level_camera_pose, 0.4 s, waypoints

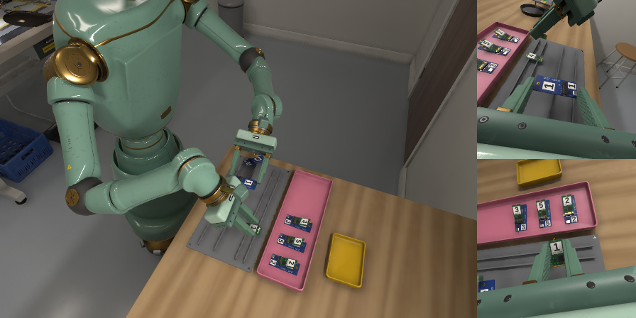R 31 663 381, 60 78 -18, -31 2 -95, 21. L 22 671 542, -29 46 -84, -94 0 33, 69. Camera 732, 0 74 67, 100 0 0
R508666345560578482469502405021 L506668385471546416406500533069

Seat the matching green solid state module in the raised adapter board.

R514657363576564485479502402010 L512663369481545413402500522057
